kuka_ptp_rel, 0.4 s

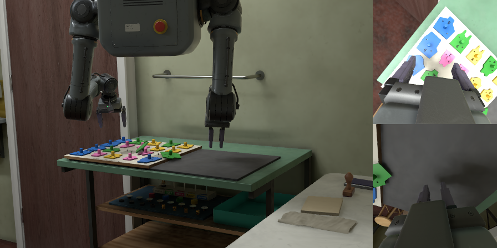R joints -23 1 -12 119 0 -96 -4, 288 -158 75, -1 7 -100, 27 -96 -7, 30. L joints -10 7 16 114 -48 -77 49, 437 330 130, 42 9 -91, 20 -98 0, 94. Torso joints 536. Base. Camera -1808 -546 503, 96 23 -16, 23 -97 -3

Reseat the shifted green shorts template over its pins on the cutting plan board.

R: PTP_REL {A1 2.83, A2 0.02, A3 -14.47, A4 -3.83, A5 6.96, A6 4.82, A7 19.86}
